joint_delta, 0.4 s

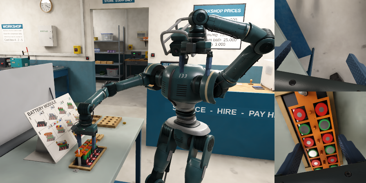R joints 76 27 -84 60 -101 84 0, 588 -204 68, 0 -1 -100, 56 -83 1, 69. L joints -8 138 44 99 -36 104 -141, 330 255 494, 0 0 -100, 0 100 0, 110. Torso joints 456. Base. Camera 1078 711 610, -67 -71 -23, -73 68 1

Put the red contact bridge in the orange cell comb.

R514506505514506517505501 B500500500
